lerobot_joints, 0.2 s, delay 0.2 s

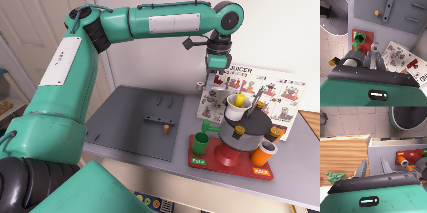R joints 120 60 -93 95 -72 111 -172, 545 -390 361, 0 0 -100, -50 87 0, 43. L joints 116 37 -99 97 111 -94 -6, 578 171 290, 0 1 -100, 90 43 0, 15. Torso joints 544. Base. Head 36 40. Camera 124 49 565, 62 45 -64, 59 -81 0
{"right_j1.pos": 119.9, "right_j2.pos": 59.9, "right_j3.pos": -92.9, "right_j4.pos": 95.1, "right_j5.pos": -72.4, "right_j6.pos": 111.2, "right_j7.pos": -171.7, "right_grip.pos": 39, "left_j1.pos": 116.1, "left_j2.pos": 37.3, "left_j3.pos": -99.4, "left_j4.pos": 97.2, "left_j5.pos": 111.0, "left_j6.pos": -94.4, "left_j7.pos": -5.7, "left_grip.pos": 14, "t1.pos": 544.3, "forward.pos": 0.0, "left.pos": 0.0, "turn_left.pos": 0.0, "pan.pos": 36.1, "tilt.pos": 40.0}

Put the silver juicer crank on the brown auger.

{"right_j1.pos": 119.9, "right_j2.pos": 60.0, "right_j3.pos": -93.0, "right_j4.pos": 95.2, "right_j5.pos": -72.4, "right_j6.pos": 111.1, "right_j7.pos": -171.7, "right_grip.pos": 39, "left_j1.pos": 120.4, "left_j2.pos": 25.2, "left_j3.pos": -96.4, "left_j4.pos": 88.6, "left_j5.pos": 117.0, "left_j6.pos": -97.6, "left_j7.pos": -1.1, "left_grip.pos": 7, "t1.pos": 545.0, "forward.pos": 0.0, "left.pos": 0.1, "turn_left.pos": 0.0, "pan.pos": 36.0, "tilt.pos": 40.0}
